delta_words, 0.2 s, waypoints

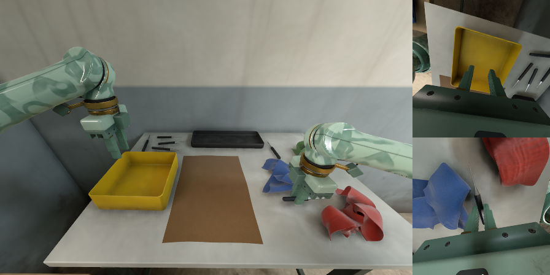R 277 376 262, 0 100 1, 3 1 -100, 12. L -253 244 326, -1 100 0, 0 0 100, 33. Base. Head 0 32. Camera 1244, 0 52 85, 100 0 0

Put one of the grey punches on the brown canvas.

R left 14 up 32 away 3 tipaway 0 close 4 L right 0 B500500500 E499500
